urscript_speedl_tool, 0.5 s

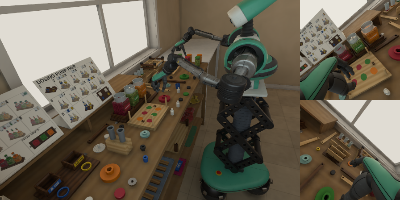R 217 443 1586, 1 100 1, -92 0 40, 96, tips 15 -12 123, 24 105 124, 6 106 125, -10 40 66, -21 39 60. L 14 465 953, 1 100 1, 92 0 -40, 16, tips 15 -31 125, 24 -62 125, 6 -62 126, -10 -40 66, -21 -39 59. Base. Camera 670, -5 48 87, 99 10 0

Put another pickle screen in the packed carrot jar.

speedl(in_tool([-0.001, 0.000, 0.000, 0.00, 0.00, 0.00]), a=5) # right
rq_move(0) # right
set_thumb([0.000, 0.000, 0.000]) # right
set_index([0.000, 0.000, 0.000]) # right
set_middle([0.000, 0.000, 0.000]) # right
set_ring([0.000, 0.000, 0.000]) # right
set_little([0.000, 0.000, 0.000]) # right
speedl(in_tool([0.000, 0.000, 0.000, 0.00, 0.00, 0.00]), a=5) # left
rq_move(213) # left
set_thumb([0.000, 0.000, 0.000]) # left
set_index([0.000, 0.000, 0.000]) # left
set_middle([0.000, 0.000, 0.000]) # left
set_ring([0.000, 0.000, 0.000]) # left
set_little([0.000, 0.000, 0.000]) # left
set_base([0.046, -0.225, 0.236])
